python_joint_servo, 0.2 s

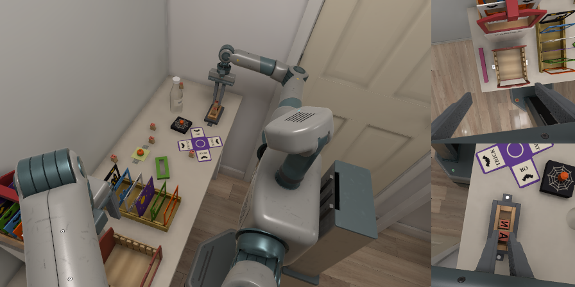R joints 124 98 -117 104 -81 95 -81, 393 -606 85, 0 21 -98, 100 -1 0, 18. L joints -15 134 45 111 138 -92 46, 424 303 405, 0 0 -100, 0 -100 0, 128. Torso joints 670. Base. Camera 190 431 989, 10 -64 -76, -95 -29 11
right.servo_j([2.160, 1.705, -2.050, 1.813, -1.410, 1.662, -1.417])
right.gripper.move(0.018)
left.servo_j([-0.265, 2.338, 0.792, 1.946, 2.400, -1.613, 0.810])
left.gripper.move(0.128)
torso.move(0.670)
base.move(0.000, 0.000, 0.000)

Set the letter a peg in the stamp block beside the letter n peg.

right.servo_j([2.150, 1.706, -2.060, 1.811, -1.414, 1.643, -1.423])
right.gripper.move(0.000)
